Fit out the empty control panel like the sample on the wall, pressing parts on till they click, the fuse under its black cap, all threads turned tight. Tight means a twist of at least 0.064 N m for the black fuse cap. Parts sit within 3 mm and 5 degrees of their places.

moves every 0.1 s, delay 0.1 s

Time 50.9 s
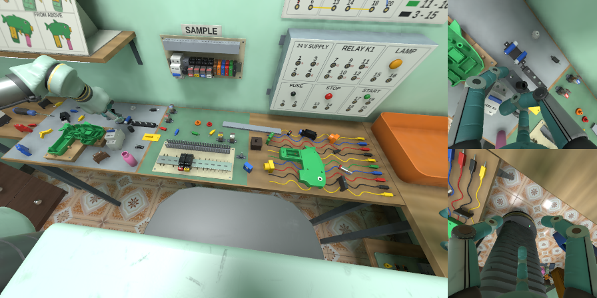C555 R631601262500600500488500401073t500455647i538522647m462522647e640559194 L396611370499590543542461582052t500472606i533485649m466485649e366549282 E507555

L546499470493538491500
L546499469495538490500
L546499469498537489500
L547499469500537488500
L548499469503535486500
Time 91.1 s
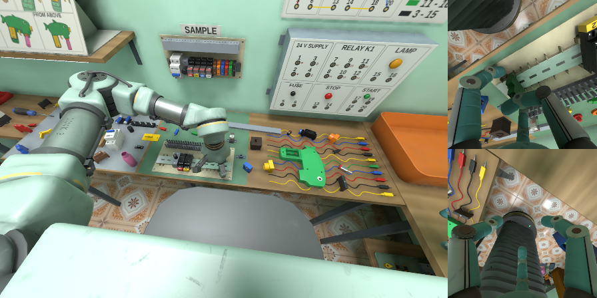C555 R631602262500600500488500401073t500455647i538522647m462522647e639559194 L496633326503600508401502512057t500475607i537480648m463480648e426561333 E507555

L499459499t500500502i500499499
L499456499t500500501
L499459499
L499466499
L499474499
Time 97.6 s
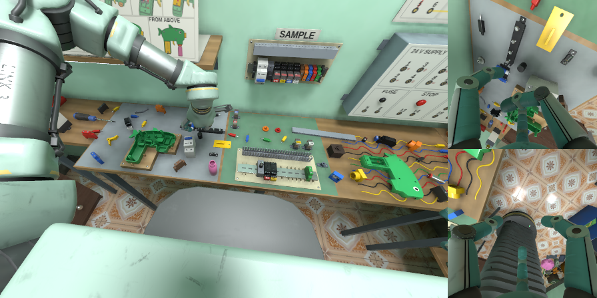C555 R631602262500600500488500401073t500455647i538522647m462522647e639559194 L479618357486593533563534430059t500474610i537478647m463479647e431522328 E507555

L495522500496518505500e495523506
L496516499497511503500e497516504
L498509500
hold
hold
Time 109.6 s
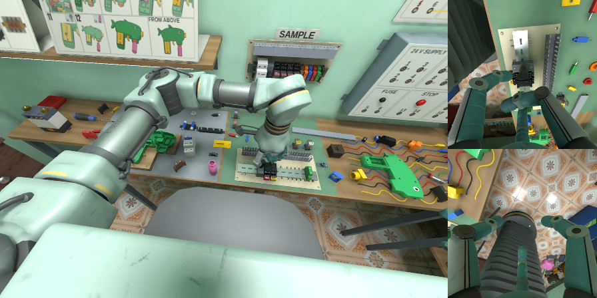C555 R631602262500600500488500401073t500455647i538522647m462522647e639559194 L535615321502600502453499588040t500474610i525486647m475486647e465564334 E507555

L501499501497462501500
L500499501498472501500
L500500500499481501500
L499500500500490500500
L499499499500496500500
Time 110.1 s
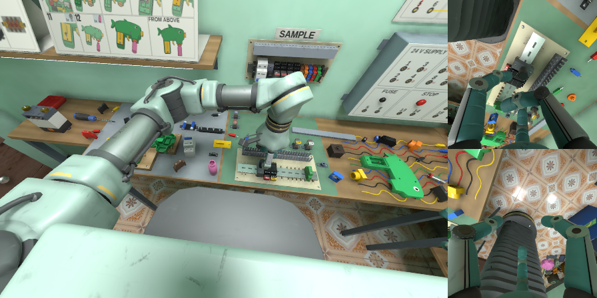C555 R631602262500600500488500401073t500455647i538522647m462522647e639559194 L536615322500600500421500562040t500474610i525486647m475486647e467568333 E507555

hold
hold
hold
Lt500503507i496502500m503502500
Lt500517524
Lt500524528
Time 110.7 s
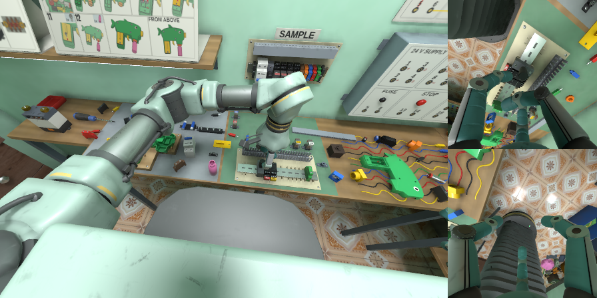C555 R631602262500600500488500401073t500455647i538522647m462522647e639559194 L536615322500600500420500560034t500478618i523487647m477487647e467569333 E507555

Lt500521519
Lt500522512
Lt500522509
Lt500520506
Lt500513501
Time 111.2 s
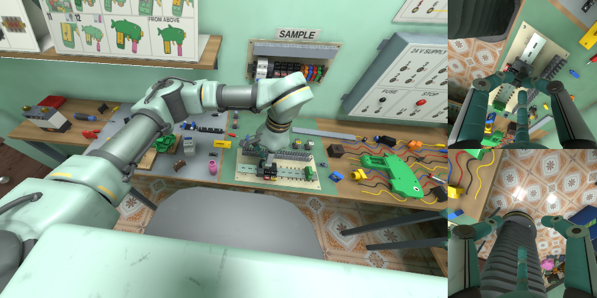C555 R631602262500600500488500401073t500455647i538522647m462522647e639559194 L536615322500600500420500560026t500514645i521488647m478488647e467569333 E507555

hold
Lt500506501
Lt500505503
Lt500504503
hold
L499501500
L499509500
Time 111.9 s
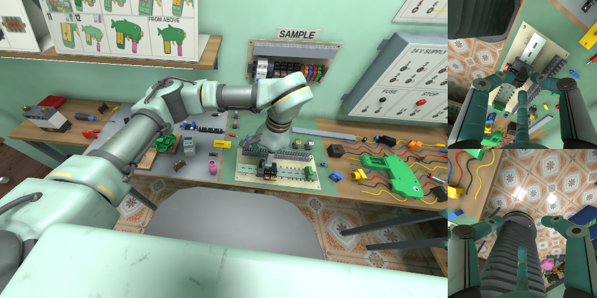C555 R631602262500600500488500401073t500455647i538522647m462522647e639559194 L536615322500600500420500560033t500525647i521488647m478488647e467569333 E507555

L499519500
L498523500e498509499
L498520500
L499512500501499500500
hold
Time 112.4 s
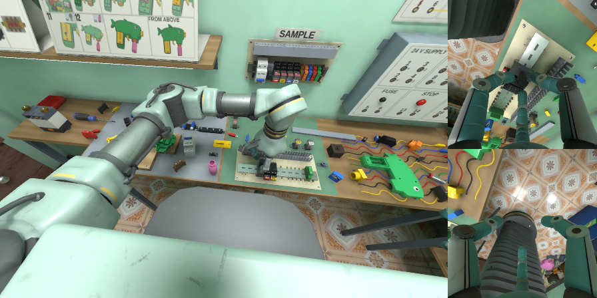C555 R631601262500600500488500401073t500455647i538522647m462522647e639559194 L535623322500600500420500560033t500525647i521488647m478488647e466572332 E507555

hold
hold
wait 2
Lt500496500i495503500m504502500
Lt500495500m505503500
Lt500495500i494503500m505503500
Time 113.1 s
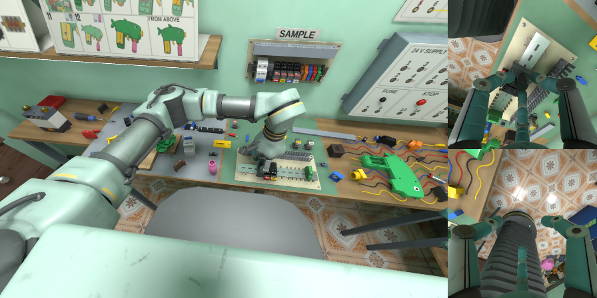C555 R631601262500600500488500401073t500455647i538522647m462522647e639559194 L536624322500600501420500560027t500522647i518490647m481489647e466572332 E507555

Lt500495500i494503499m505503499
Lt500495500i494503499m505503499
Lt500495500i497502500m505503500
Lt500495500i499501499m504502500
Lt500497498i495503497m504502498
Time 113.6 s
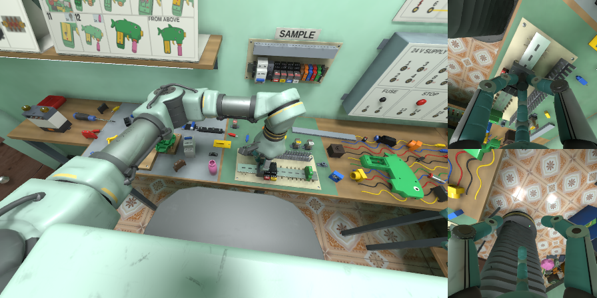C555 R631601262500600500488500401073t500455647i538522647m462522647e639559194 L536624322500600501420500560016t500515647i514492647m486492647e466572332 E507555

Lt500492496i487507493m510506494
Lt500490494i484509491m513508492
hold
Lm512507493
Li486509492
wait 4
L499497499
hold
hold
L499497500500524500500t500490495m513508492
L498497500500547500500t500488494i484511490m514509491
L498498499500564500500t500490495i486509492m512508493
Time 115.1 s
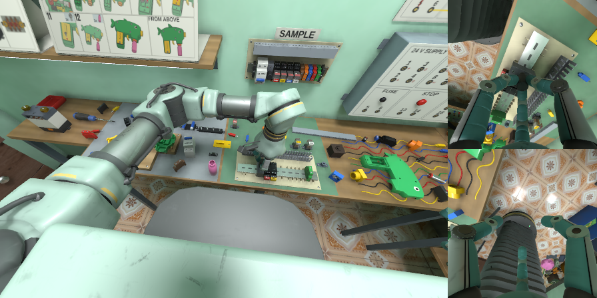C555 R631601262500600500488500401073t500455647i538522647m462522647e639559194 L536623322500600500430500571014t500515646i513492647m487493646e466572332 E507555

L498499499500566500500t500488494i484510490m514509491
L499499499500567500500t500487493i482511489m516510490
L499499500500567500500t500486492i481512488
L499499499500567500500t500486493e501483501
L498499499500567500500
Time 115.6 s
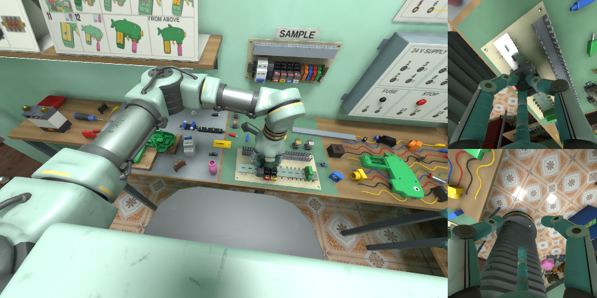C555 R631601262500600500488500401073t500455647i538522647m462522647e639559194 L535623322500600500525500597013t500515646i512492646m487493646e466561334 E507555

L498499500500567500500
L499498500500567500500
L499499500500567499500
L499499500500567499500
L499499500501567499500i483512489
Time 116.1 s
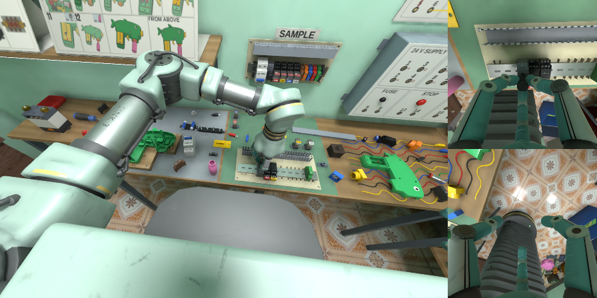C555 R631601262500600500488500401073t500455647i538522647m462522647e639559194 L535624322500600500599500517013t500515646i512492646m487493646e467552334 E507555

L499498499501567500500
L499498499501568500500e505487498
L499498500500568500500
L499499499500567500500
L499499500500567500500
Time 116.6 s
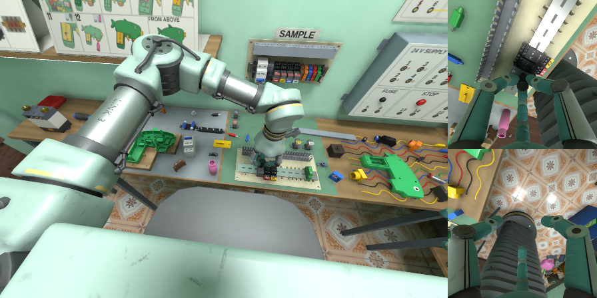C555 R631602262500600500488500401073t500455647i538522647m462522647e639559194 L535623322500600500564500423013t500515646i512493646m487493646e468545333 E507555

L499499499500567500500
L499499499500567500500
L499499499500567500500
L499499499500567500500
L499498499500568500500
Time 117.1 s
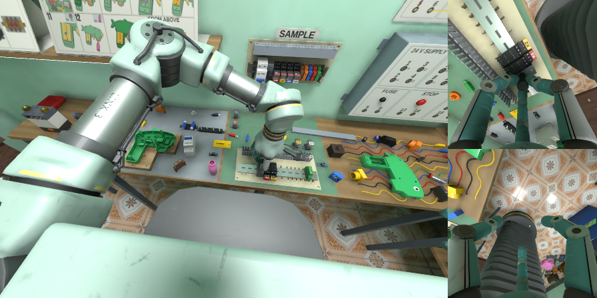C555 R631602262500600500488500401073t500455647i538522647m462522647e639559194 L535624322500600500475500403013t500515646i512493646m487493646e470540332 E507555

L499499499500565500500
L499499499500551500500
L499499499500533500500
L499499499500516500500
Lt500488494i486511491m514508492
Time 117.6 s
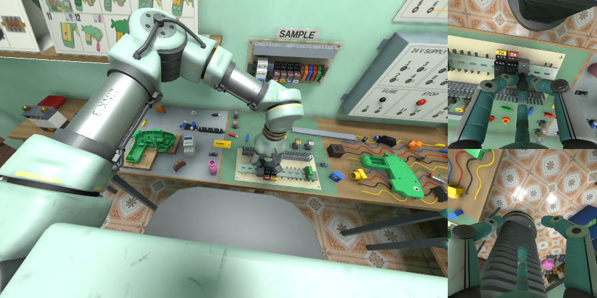C555 R631601262500600500488500401073t500455647i538522647m462522647e639559194 L536624322500600500413500451013t500515646i512493646m487493646e471537331 E507555

Lt500490495i489510493m511507493
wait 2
Lt500494498i494505497m506504497
Lt500499500i499500500m501500500
Lt500501500i501499500m499499500
Lt500503500i502499500m498499500
Lt500504499i503499499m497498499
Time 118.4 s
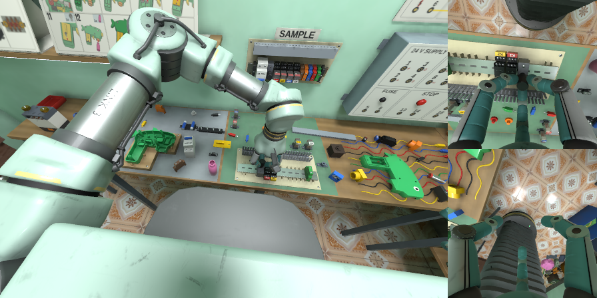C555 R631601262500600500488500401073t500455647i538522647m462522647e639559194 L536624322500600500412500452018t500517647i514491647m485492646e471537331 E507555

hold
Lt500501500m498499500
Li502498500
Lt500500501m499499501
Lt500501500m499499501
L498498499501489500500
L498498499500468500500e498508502
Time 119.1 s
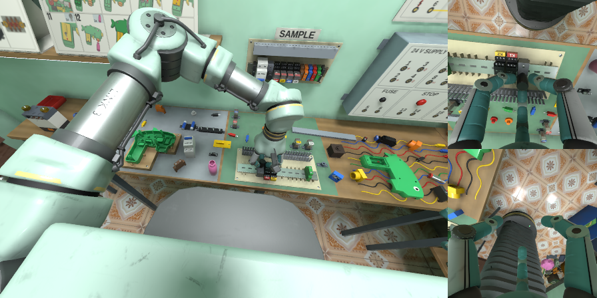C555 R631601262500600500488500401073t500455647i538522647m462522647e639559194 L536624322500600500413500452025t500520647i518489646m483490646e471537331 E507555

L498498499500449500500
L499499499500439499500
L499499500500437500500
L499499499500437500500
L499499499500437500500
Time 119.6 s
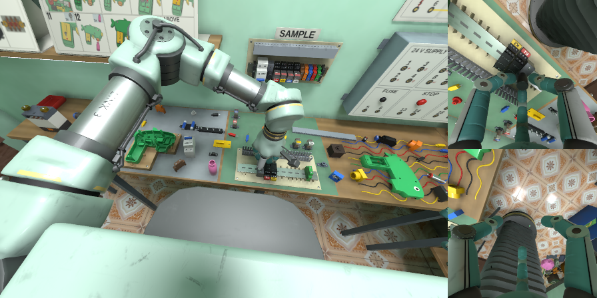C555 R631601262500600500488500401073t500455647i538522647m462522647e639559194 L535623322500600500474500403026t500521646i518489646m482490647e470541332 E507555

L499499499500437500500
L499499499500437500500
L499499499500437500500e496516503
L499498499501437500500
L499499499500437500500
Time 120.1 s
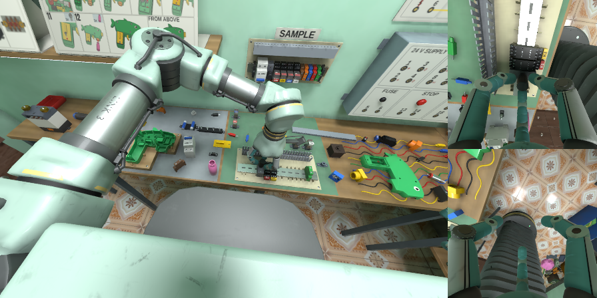C555 R631602262500600500488500401073t500455647i538522647m462522647e639558194 L535624322500600500566500425026t500521646i518489646m482490647e468546333 E507555

L499499499500437500500
L499499499500437500500
L499499500501437500500
L499499499500437500500
L498499499500437500500
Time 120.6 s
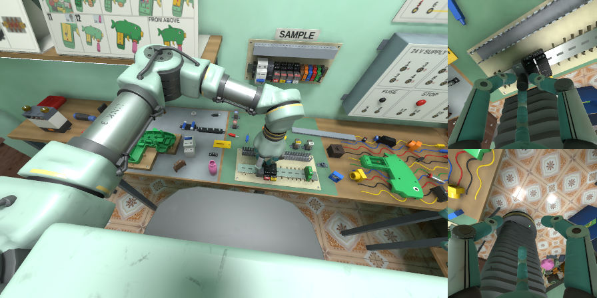C555 R631602262500600500488500401073t500455647i538522647m462522647e639559194 L536624322500600500599500513026t500521646i518489646m482490647e467552334 E507555

L498498499500437500500
L499499499500437500500e498521500
L500499499500437500500
L499499499500437500500
L499498499501437500500
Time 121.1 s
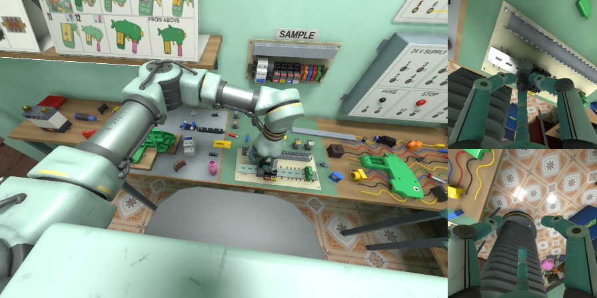C555 R631602262500600500488500401073t500455647i538522647m462522647e639559194 L535624322500600500544500590026t500521646i518489646m482490647e466560334 E507555

L499499499500437500500
L499499499500438500500
L499499499500438500500
L499499499500437500500
L499499499500437500500e502522496
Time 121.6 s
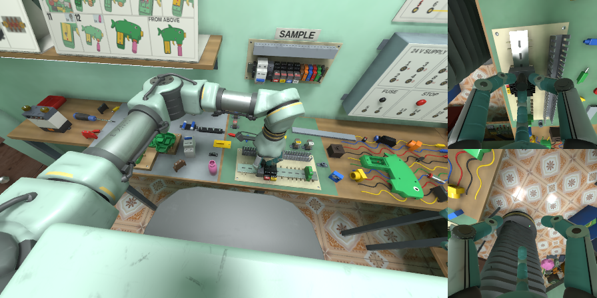C555 R631602262500600500488500401073t500455647i538522647m462522647e639559194 L535624322500600500451500587026t500521646i518489646m482490647e466568333 E507555

L499499499500437500500
L499499499500437500500e502513497
L499499499500437500500
L499499499500449500500
L499499499500470500500
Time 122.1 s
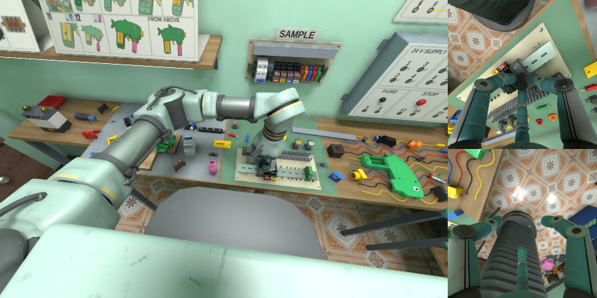C555 R631602262500600500488500401073t500455647i538522647m462522647e639559194 L535624322500600500400500507026t500521646i518489646m482490647e466576331 E507555

hold
hold
hold
Lt500496500i497502500m504502500
Li496503500m504503500
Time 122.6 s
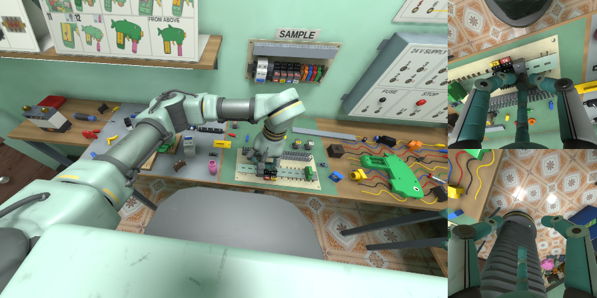C555 R631602262500600500488500401073t500455647i538522647m462522647e639559194 L535624322500600500400500490024t500520646i517489646m483490647e466576331 E507555

Lt500496500m504503500
Lt500496500i496503500m505503500
Lt500496500i500501500m505503500
Lt500499500i498501499m502501499
Lt500494497i491505495m508505495
Lt500490494i485508491m514508491
